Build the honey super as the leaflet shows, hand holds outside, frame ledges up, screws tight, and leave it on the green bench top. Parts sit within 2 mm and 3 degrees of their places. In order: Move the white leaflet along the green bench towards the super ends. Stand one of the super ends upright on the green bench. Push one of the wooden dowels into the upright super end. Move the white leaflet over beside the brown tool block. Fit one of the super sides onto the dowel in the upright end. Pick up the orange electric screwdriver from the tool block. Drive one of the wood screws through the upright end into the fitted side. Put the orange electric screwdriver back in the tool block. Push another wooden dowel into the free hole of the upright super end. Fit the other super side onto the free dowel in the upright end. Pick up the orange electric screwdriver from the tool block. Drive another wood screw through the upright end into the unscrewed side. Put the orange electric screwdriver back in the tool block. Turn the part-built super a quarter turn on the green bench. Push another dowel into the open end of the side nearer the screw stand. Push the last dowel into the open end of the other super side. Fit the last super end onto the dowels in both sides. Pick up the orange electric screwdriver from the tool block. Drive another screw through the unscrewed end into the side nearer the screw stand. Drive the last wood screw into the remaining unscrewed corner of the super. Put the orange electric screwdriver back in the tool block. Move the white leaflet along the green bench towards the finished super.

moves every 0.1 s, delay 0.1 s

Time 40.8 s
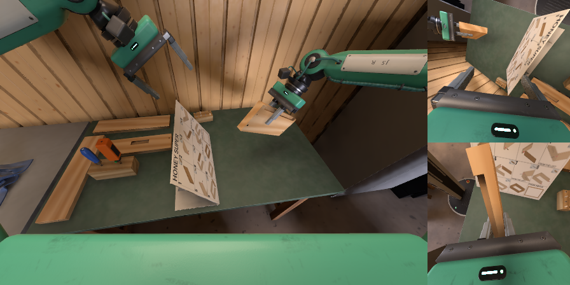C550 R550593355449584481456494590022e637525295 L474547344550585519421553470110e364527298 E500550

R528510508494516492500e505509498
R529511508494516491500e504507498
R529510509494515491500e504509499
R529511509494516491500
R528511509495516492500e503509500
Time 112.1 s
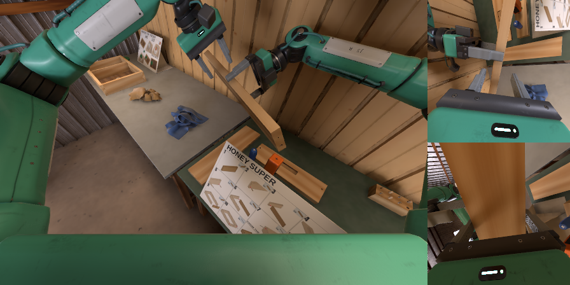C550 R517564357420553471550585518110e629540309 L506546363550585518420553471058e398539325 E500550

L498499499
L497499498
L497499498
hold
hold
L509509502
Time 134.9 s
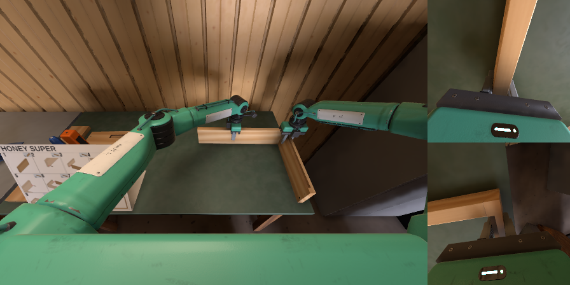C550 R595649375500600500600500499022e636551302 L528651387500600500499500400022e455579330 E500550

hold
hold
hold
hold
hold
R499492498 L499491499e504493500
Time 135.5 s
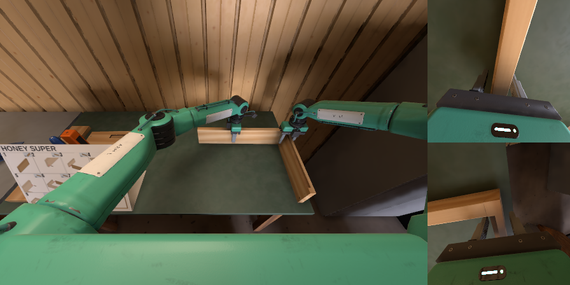C550 R595649375500600500600500499048e636551302 L528651387500600500499500400048e455579330 E500550

R499479498 L499478499
R499469499 L499468499
R499466499 L499466498
R499465499 L499464499
R499464499 L499464499
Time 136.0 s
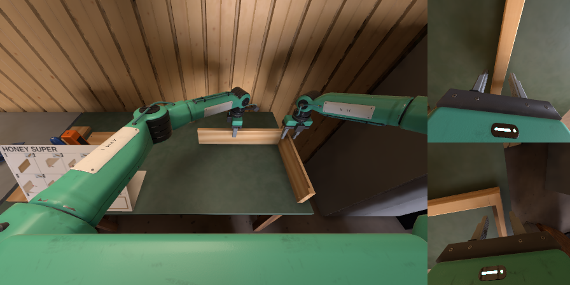C550 R595637375500600500600500499048e638547300 L528640387500600500499500400048e453574332 E500550

R498460498 L499460499
R499457498 L499456499e501477503
R499464499 L499454499e501474502
R499481499 L499454499e502476501
L499464499e503482500
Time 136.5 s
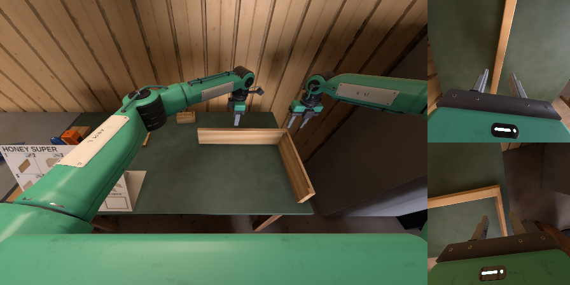C550 R595619375500600500600500499048e640540296 L528618388500600500499500400048e451563334 E500550

L499482499
hold
hold
hold
B501502503
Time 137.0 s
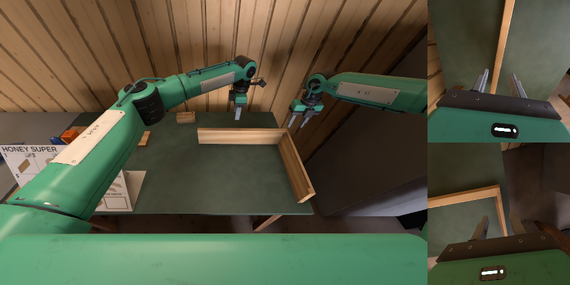C550 R595618375500600500600500499048e640540296 L528611387500600500499500400048e451558334 E500550

B504508513
B509517528
B513526542
R493498501500500499500 B516533554
B518540565
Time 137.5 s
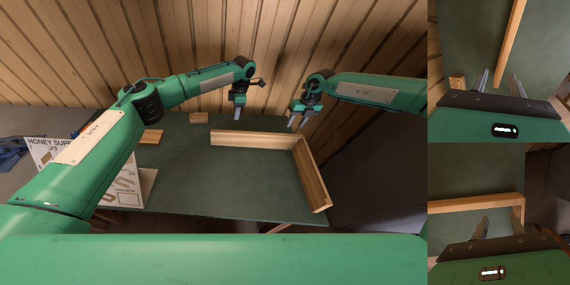C550 R594619376499600500600501499048e641540293 L527611388500600500499500400048e453558334 E500550

B520544572
B521545573
B521546576
R500499499 B520544571
B519541567
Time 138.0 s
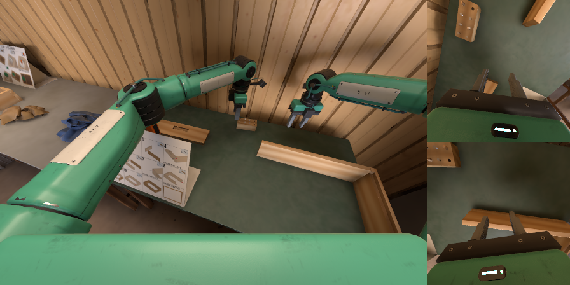C550 R595618375500600500600500499048e640540295 L528611387500600500499500400048e450558333 E500550

B516534556
B513528546
B509519531
B505509516
hold
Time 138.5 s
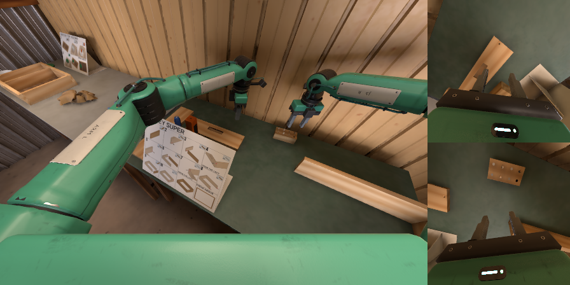C550 R596618375500600500600500499048e643540294 L529611387500600500499500400048e453558333 E500550

hold
hold
hold
hold
hold
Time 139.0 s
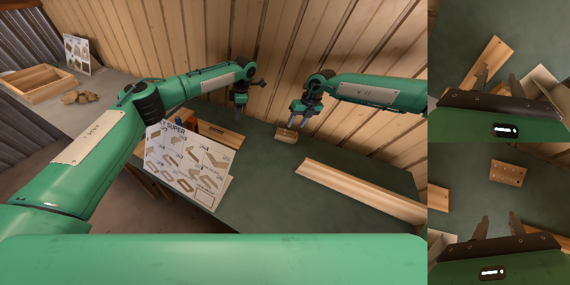C550 R595618375500600500600500499048e640540296 L528611388500600500499500400048e451558334 E500550

hold
hold
hold
hold
R478492499499503500503 L478499505
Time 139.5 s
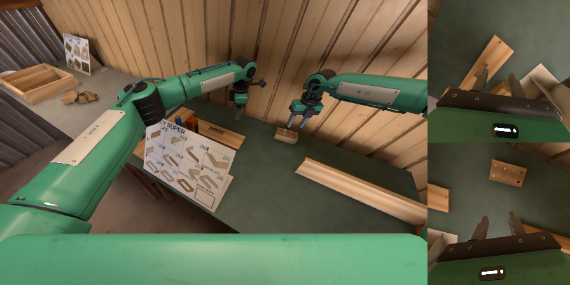C550 R595618375500600500600500499048e640540296 L528611388500600500499500400048e451558334 E500550

R458486499498505501505 L457499510
R447484500497506501500 L446499513
R447484500497506501500 L447499513e465499501
R449485500497506502500e473492525 L449499513
R451485500497506502500e472492524 L451498513
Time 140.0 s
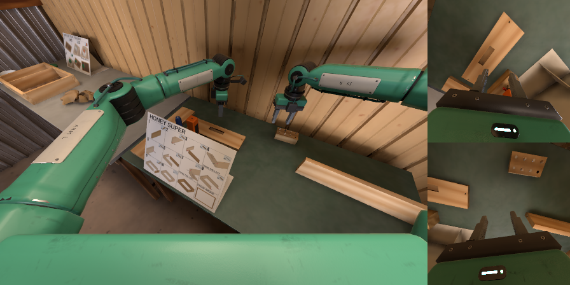C550 R574612375498600496599501490053e633537304 L507611394500600500499500400048e435558335 E500550

R449486500497506502500e470493524 L450499512
R449487499497506501504e468492523 L449500512
R449487499497506501500 L448499513
R448486500497506501500 L448498513
R448487500497506501500 L449499513
